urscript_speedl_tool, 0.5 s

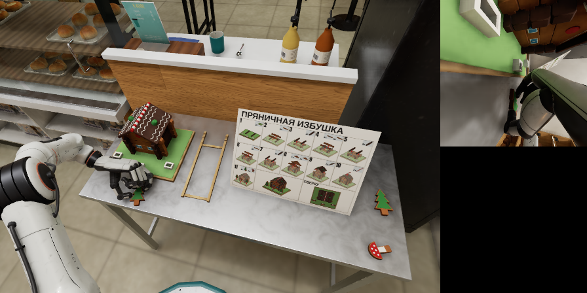R -387 833 416, 30 70 -65, 91 -1 41, 20, tips 23 37 155, 24 96 157, 9 62 105, -14 57 94, -30 56 84. Base. Camera 837, -7 80 60, 100 9 0

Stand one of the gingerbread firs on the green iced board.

speedl(in_tool([-0.008, -0.001, -0.006, 0.00, 0.00, 0.00]), a=5)
rq_move(246)
set_thumb([0.002, 0.018, -0.003])
set_index([0.002, -0.014, -0.007])
set_middle([0.000, -0.002, -0.018])
set_ring([0.000, 0.000, -0.016])
set_little([0.002, 0.003, -0.013])
set_base([0.000, 0.000, 0.000])
